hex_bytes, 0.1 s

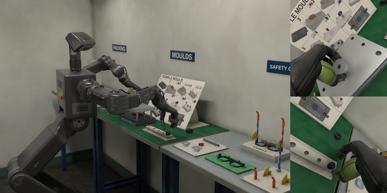R 120 532 1776, 0 100 -1, 86 0 51, 38, tips 15 21 124, 24 73 125, 7 73 125, -10 40 66, -21 39 60. L -64 478 2133, -1 100 0, -97 -1 -24, 41, tips 15 -21 124, 22 -76 126, 4 -77 126, -12 -69 122, -28 -71 110. Base. Camera 600, 0 20 98, 100 1 0

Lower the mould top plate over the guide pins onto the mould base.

8008008008008008009B780080080080080080080080080080080080080080080080280481A800800800B98800800800800800800800800800800800800800800800800800800
